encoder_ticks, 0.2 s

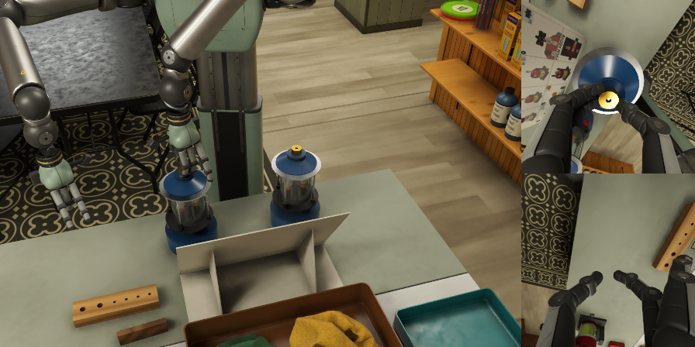R joints 96 51 -120 93 -65 3 90, 532 -353 203, 0 0 -100, 75 66 0, 15, tips 0 -17 145, 23 96 135, 0 16 147, -23 103 129. L joints 122 -8 -134 105 -35 19 -116, 441 -40 275, 0 0 -100, -72 -69 0, 18, tips 0 19 144, 23 -13 146, 0 -17 146, -23 -78 145. Torso joints 903. Base. Camera 1529 267 1146, -77 -8 -63, -8 100 -2
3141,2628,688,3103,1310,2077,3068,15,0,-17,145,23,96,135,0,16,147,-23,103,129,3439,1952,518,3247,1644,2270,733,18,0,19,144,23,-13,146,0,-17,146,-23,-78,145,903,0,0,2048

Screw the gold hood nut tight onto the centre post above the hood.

3142,2628,688,3103,1308,2078,3068,15,0,-17,145,23,100,132,0,16,147,-23,102,129,3429,1961,527,3243,1627,2267,631,16,0,20,144,23,-14,146,0,-18,146,-23,-80,145,902,0,0,2048
